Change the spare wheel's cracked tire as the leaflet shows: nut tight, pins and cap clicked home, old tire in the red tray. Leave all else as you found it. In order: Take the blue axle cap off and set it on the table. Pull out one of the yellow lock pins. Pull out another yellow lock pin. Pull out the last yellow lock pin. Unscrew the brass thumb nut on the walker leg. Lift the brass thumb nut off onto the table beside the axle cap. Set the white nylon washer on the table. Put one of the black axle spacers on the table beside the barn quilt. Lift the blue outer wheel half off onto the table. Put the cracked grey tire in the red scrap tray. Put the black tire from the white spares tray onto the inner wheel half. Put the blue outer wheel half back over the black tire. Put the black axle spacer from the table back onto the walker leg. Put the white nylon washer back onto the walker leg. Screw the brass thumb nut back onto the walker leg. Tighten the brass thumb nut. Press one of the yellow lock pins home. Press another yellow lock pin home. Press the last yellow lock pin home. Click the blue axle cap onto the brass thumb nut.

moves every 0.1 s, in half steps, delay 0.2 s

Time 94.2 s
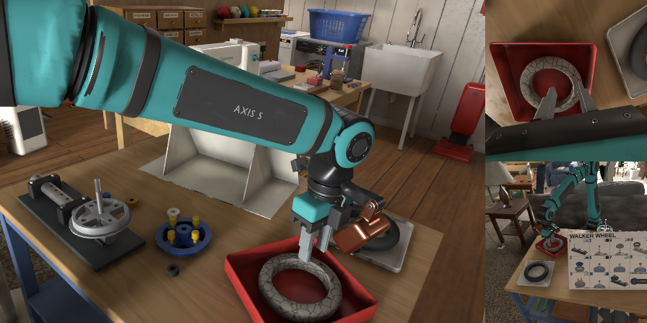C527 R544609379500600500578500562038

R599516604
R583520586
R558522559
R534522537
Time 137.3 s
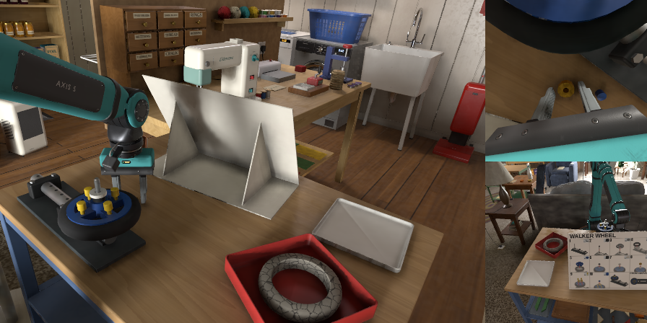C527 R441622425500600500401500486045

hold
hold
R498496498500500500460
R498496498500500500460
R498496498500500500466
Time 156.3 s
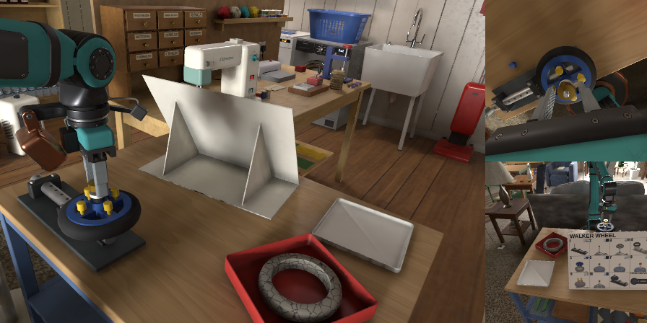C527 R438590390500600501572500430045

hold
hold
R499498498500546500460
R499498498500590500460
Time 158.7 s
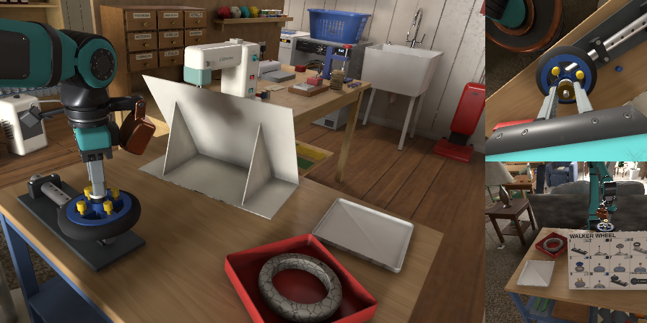C527 R438591390499600500469500595030

R500498500500638498500
R500498500500636498500
R500498500500636500500
R500498500500636500500
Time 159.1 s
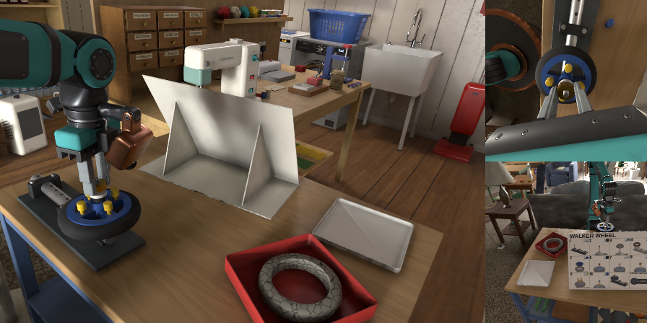C527 R438591390500600500548500588030

R500498500500638500500
R500498500500638500500
R500498500500618500500
R500498500500576500500
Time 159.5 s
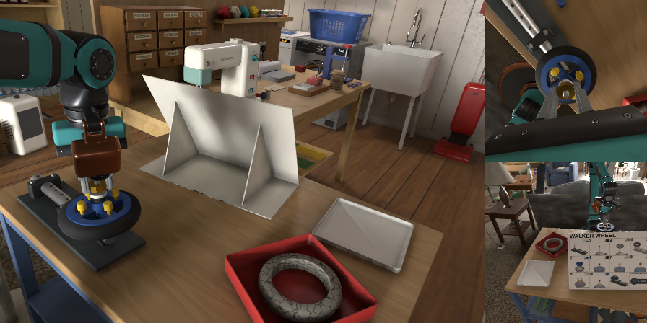C527 R438591390500600500596500527030

hold
hold
hold
hold
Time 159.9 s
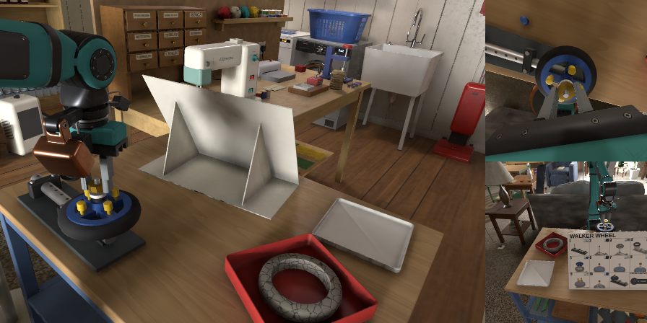C527 R438591390500600500599500484030

R498498498500500500500
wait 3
R500498498500454500515
R500498500500410500500
R500498500500376500500
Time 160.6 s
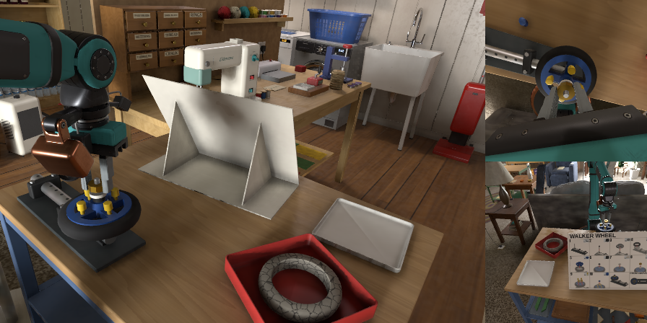C527 R438591390500600500599500485030

R498498500500366500500
R499498498500362500500
R499498497500362500500
R498498499500362500500
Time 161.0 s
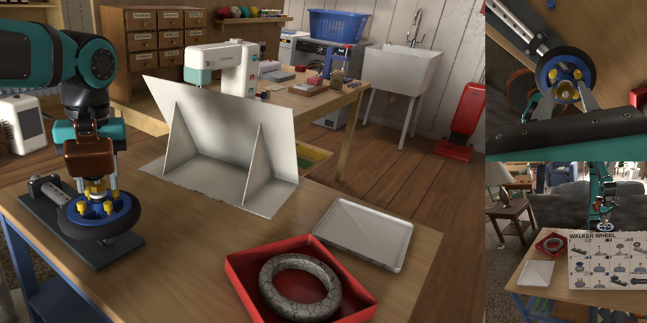C527 R438591390500600500586500551045

R499498499500362500500
R499498498501362502500
R499498498503364501500
R498498498502364500500
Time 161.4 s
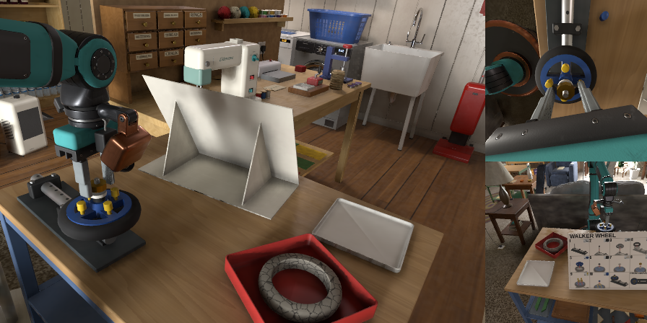C527 R438591390500600499522501597045

R498498498502362500500
R498498499500362500500
R498498499500362500500
R498498499500364500500
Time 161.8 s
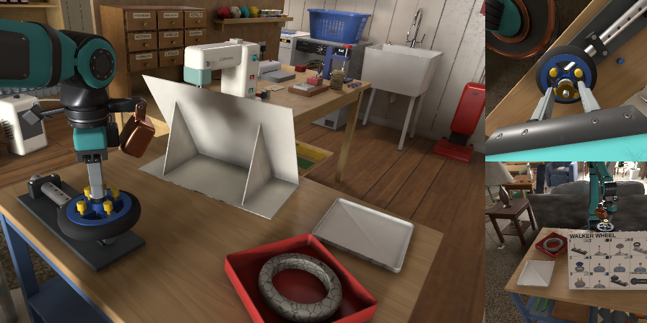C527 R438591390500600500445500584045

R499498498500364500500
R499498498501362502500
R499498498501362502500
R500498498500362502500
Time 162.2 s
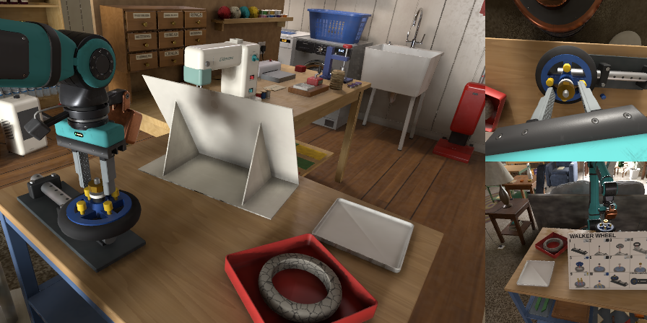C527 R438591390500600500402501519045

R498498498500364500500
R498498499500364500500
R498498499500362500500
R500498500500362500500
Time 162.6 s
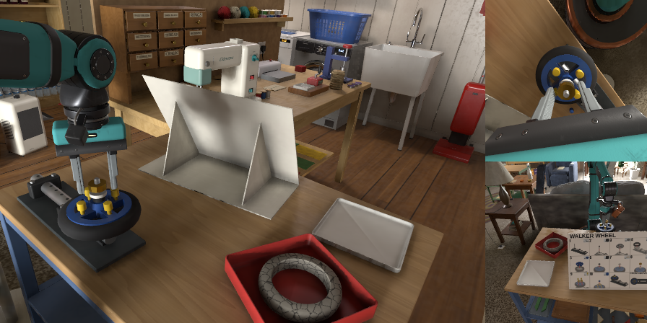C527 R438591390500600500418500442045

R499498498498362501500
R499498498498362501500
R500498498500362500500
R500498498500364500500
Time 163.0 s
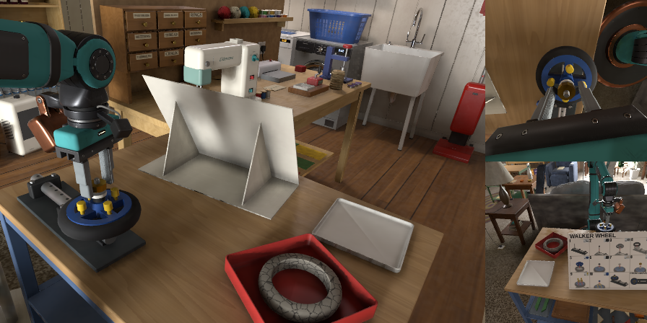C527 R438591390500600500485500401045

R498498498500364500500
R498498499499384502500
R498498499499424502500
hold
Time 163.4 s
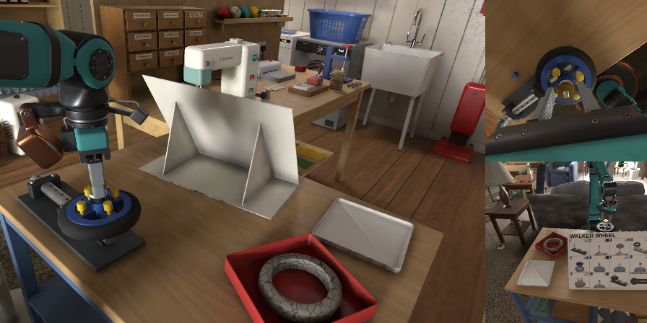C527 R438591390500600500561500420045

hold
hold
hold
R499498498502546499460
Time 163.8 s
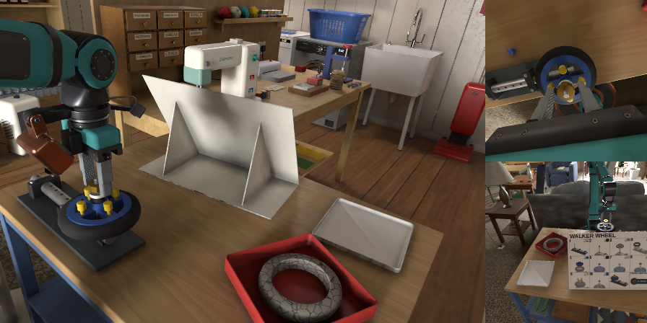C527 R438591390500600500578500437045

R499498498502590499460
R499498499500624500468
R498498499500634500500
R498498499501636498500
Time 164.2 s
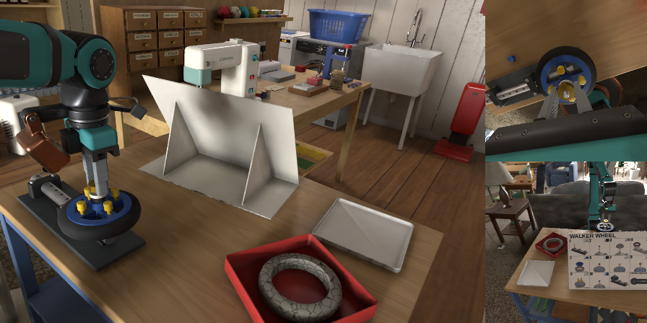C527 R438591390500600500555500417029

R498498499501638498500
R498498500500638498500
R498498500500638498500
R498498501499638498500
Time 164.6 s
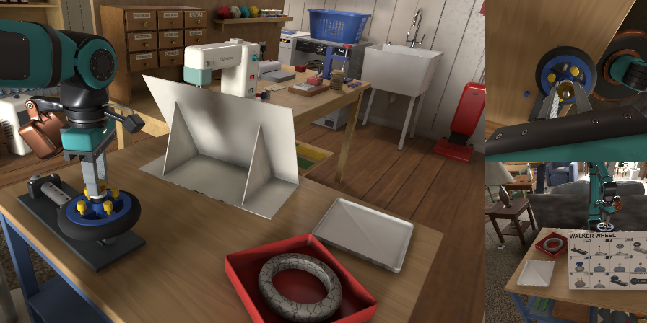C527 R438591390500600500489500401029

R498498501499638498500
R500498500499638498500
R500498500498636499500
R500498500498636499500
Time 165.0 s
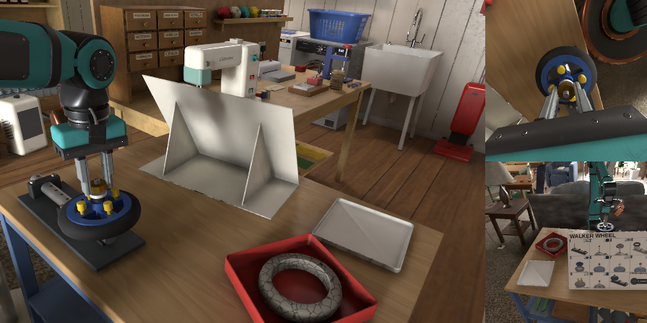C527 R438591390500600500415500448029

R500498500500638498500
R498498500500638498500
R500498500500638498500
R500498500499638498500
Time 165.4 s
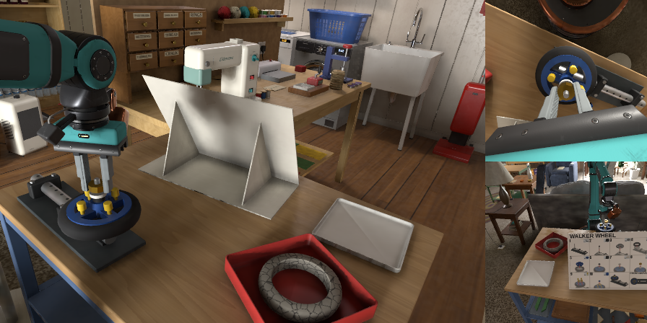C527 R438591390500600500403500525029

R500498500499638498500
R500498500499638499500
R500498500498636499500
R500498500498636499500
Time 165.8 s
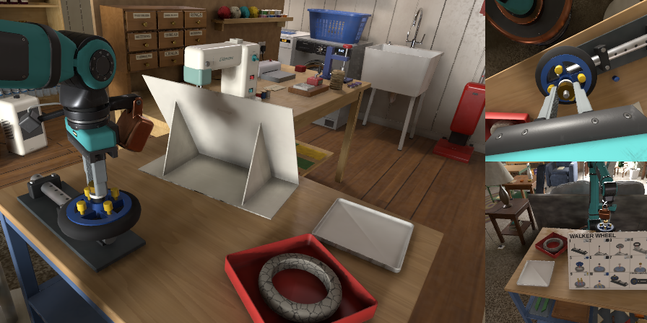C527 R438591390500600501451499587029

R500498500498636500500
R500498500498638500500
R500498500498638500500
R500498500497638499500
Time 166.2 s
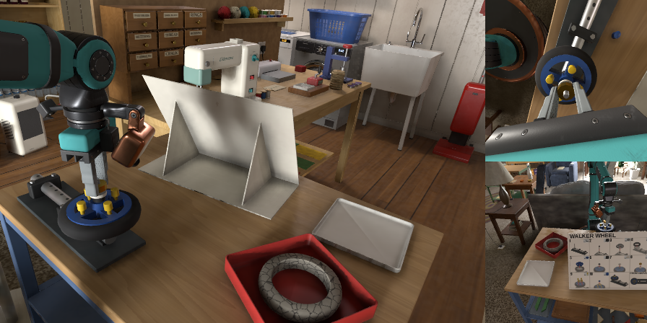C527 R438591390500600501519499598029

R500498500497638499500
R500498500500638500500
R501496498500638500500
R501496498500616500500
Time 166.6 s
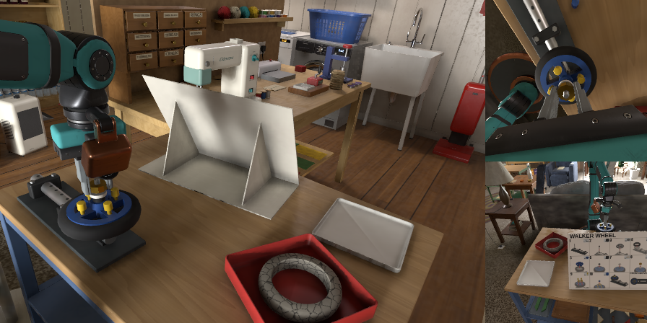C527 R438591390500600501589500546029

R500496498500574500500
hold
hold
R500496498500502500500
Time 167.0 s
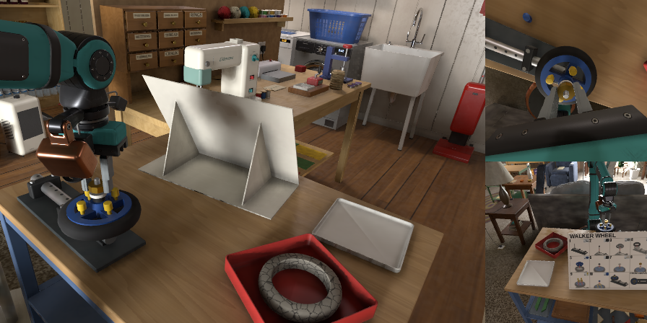C527 R438591390500600500599500487029

hold
hold
R500496498498456500516
R500496498498410500500
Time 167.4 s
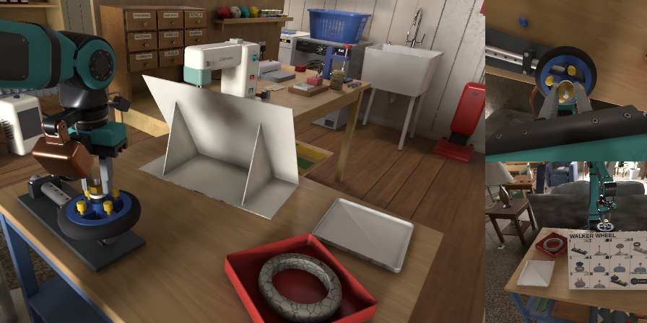C527 R438591390500600500599500484029

R498498498500376500500
R498498500500366500500
R498498500500364500500
R498498499500362500500
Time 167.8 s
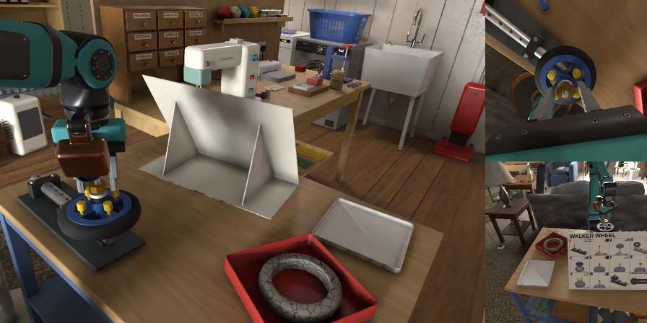C527 R438591390500600500591500542045

R498498499500362500500
R499498499500362500500
R499498498500362500500
R499498498500364500500
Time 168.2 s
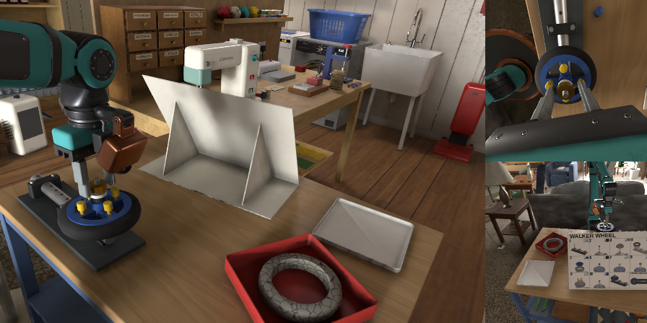C527 R438591390500600500533500595045

R498498498500364502500
R498498498500364502500
R499498498502362501500
R499498497502362501500
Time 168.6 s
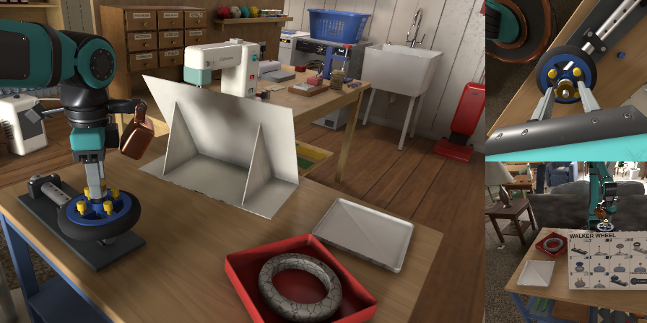C527 R438591390500600499455500589045

R498498499502362501500
R499498498500364500500
R500498500500364500500
R499498498500364500500
